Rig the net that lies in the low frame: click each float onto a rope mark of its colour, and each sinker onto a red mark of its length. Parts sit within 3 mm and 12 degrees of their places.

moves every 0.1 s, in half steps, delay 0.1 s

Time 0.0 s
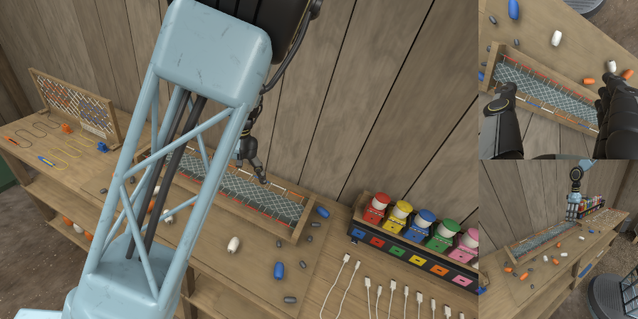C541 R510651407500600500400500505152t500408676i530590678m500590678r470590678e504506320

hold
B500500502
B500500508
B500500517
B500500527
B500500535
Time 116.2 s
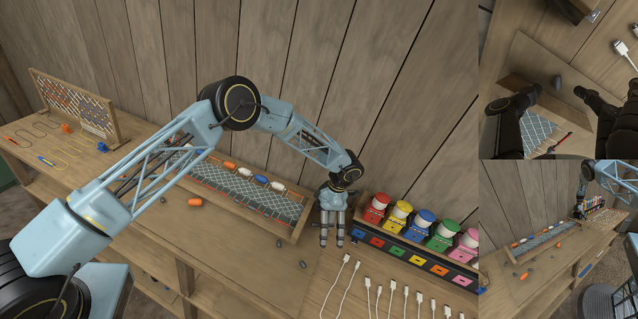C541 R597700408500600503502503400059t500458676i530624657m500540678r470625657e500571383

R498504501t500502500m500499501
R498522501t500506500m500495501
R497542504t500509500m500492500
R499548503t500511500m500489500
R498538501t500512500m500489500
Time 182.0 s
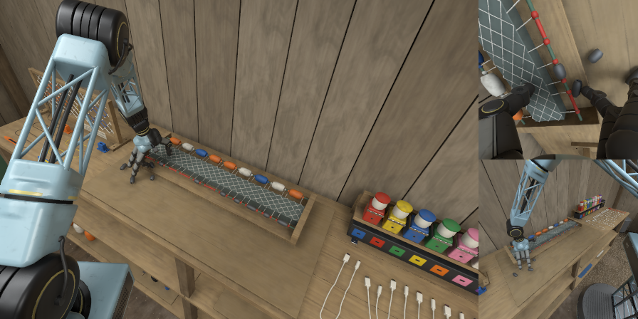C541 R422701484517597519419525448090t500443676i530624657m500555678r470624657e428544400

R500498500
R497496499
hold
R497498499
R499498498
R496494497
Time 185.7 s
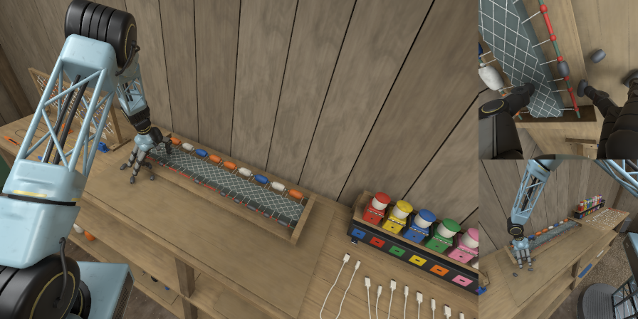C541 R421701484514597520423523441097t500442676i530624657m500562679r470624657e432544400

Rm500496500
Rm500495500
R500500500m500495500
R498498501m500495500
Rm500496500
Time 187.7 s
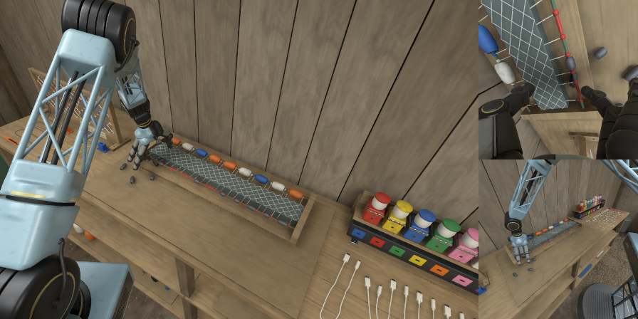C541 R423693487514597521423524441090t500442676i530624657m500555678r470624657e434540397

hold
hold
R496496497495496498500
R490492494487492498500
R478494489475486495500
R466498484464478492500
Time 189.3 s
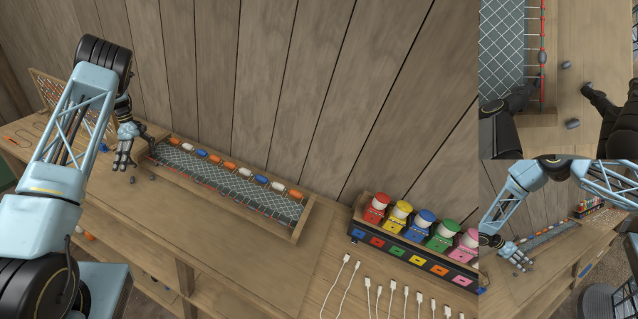C541 R408697477533590473447493415090t500442676i530624657m500555678r470624657e423565412

hold
hold
R507514496498500501500
R513528495495502503500
R513530495493502504500
R508520498491504505500
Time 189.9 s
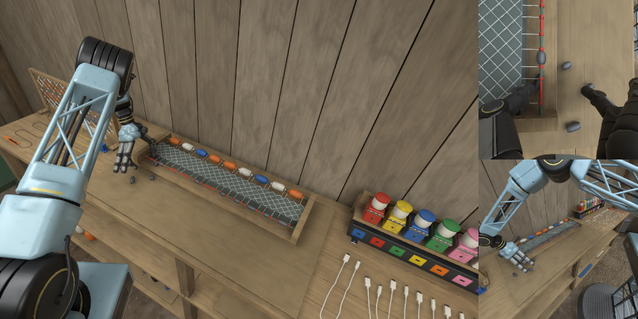C541 R409701477531590470446491416090t500442676i530624657m500555678r470624657e425569413

R502508499491504505500
R503504501493504504500
R500502500493504504500
R498498496493504504500
R495498496491504505500
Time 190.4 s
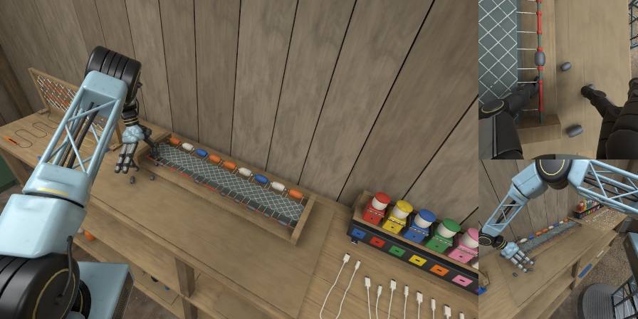C541 R409702477527589463444483419090t500442676i530624657m500555678r470624657e427573415

R496498493491504505500
R497498495491504505500t500501500
R495496496491504505500
hold
hold
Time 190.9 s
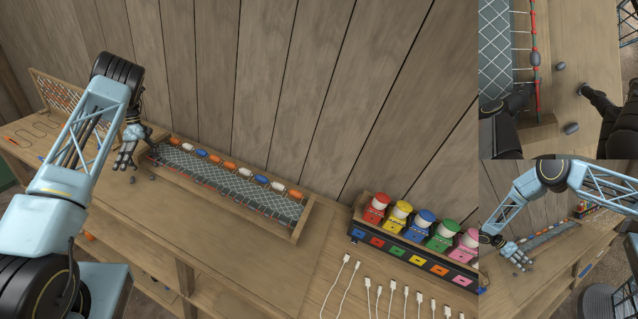C541 R408701476523587457442476422090t500442676i530624657m500555678r470624657e428577415

R501500497502500499500
R502500499505498497500t500502500
R501498502509496495500
R501496502511494494500
R500494504512492493500t500499500
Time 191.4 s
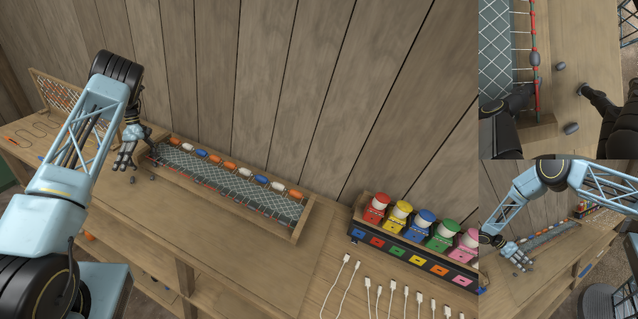C541 R408701476525588461443481420089t500443676i530624657m500555678r470624657e427573414

R500492504514492492500t500499500
R500490504512494493500
R499492503509494495500
hold
R498498501502500499500
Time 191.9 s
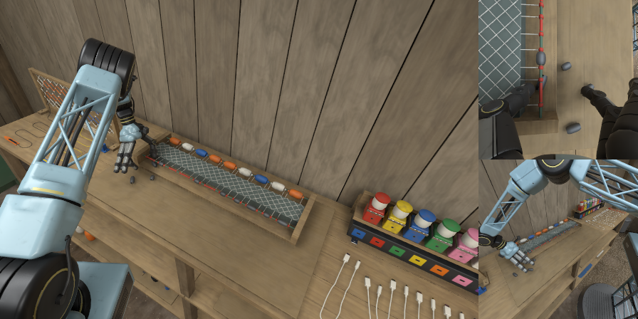C541 R409699477532590471447491416089t500442676i530624657m500555678r470624657e424567412

hold
hold
hold
R504510498
R506520494
R508526493504498498500
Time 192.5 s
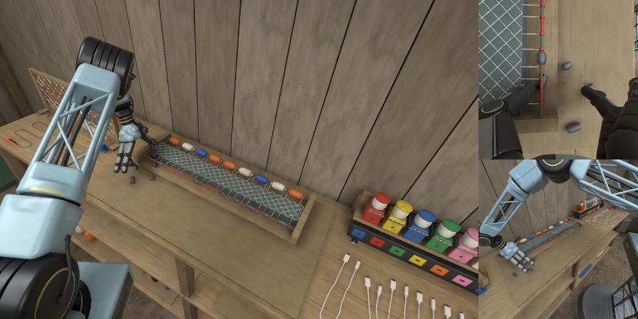C541 R409700477532590471447492416089t500442676i530624657m500555678r470624657e424567412

R510526493505496497500
R508522493505496497500
R506518494
R503508496498502501500
R499500498489506506500
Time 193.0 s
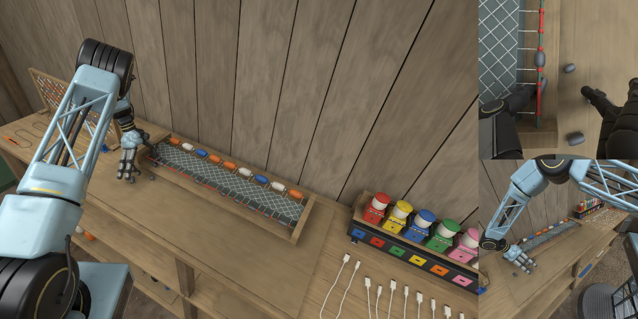C541 R411706475534591475449496414089t500443676i530624657m500555678r470624657e423567412

R496492502481510510500
R496488500477512512500
R494490501476514515500
R494490501476514515500
R496490502474514514500
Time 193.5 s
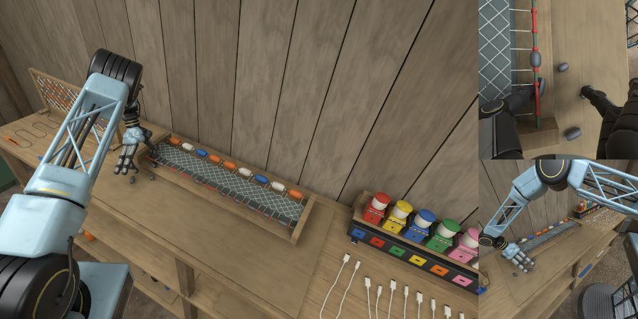C541 R409703475523588458442477422090t500442676i530624657m500555678r470624657e429578416

R497490504472514515500
R496492505475514516500
R498492505475512516500
R500494504475512513500
R501498506477510512500
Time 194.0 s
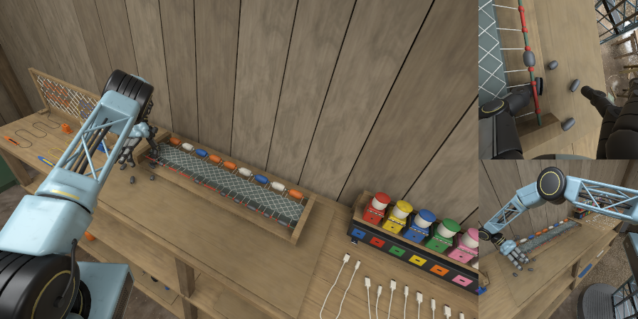C541 R408700476507578438438455436088t500444676i530624657m500555678r470624657e430594419

R502502504482508510500
R503506501486506508500t500497500
Rt500496500
R504510498495502503500t500496500
R503512496504496498500t500495500
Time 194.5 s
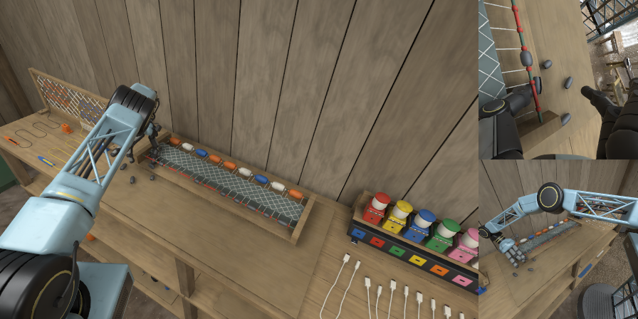C541 R407698477500574432437447442087t500445676i530624657m500555678r470624657e430600420

R503514494513490491500
R504512495520486487500t500494499
R504506498525484487500t500493499
R503500501529484487500e499420482
R500494500532484487500
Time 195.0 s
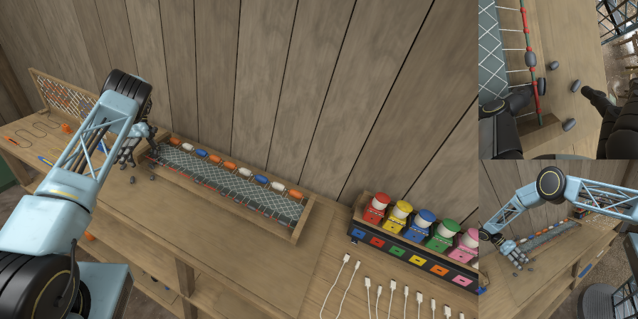C541 R409701476515584447440465428090t500442676i530624657m500555678r470624657e430582417

R496486497533486494500
R495478496534486500500t500501500
R496478493534490504500t500503501
R498482492530494509500
R498488492522496511500t500502500
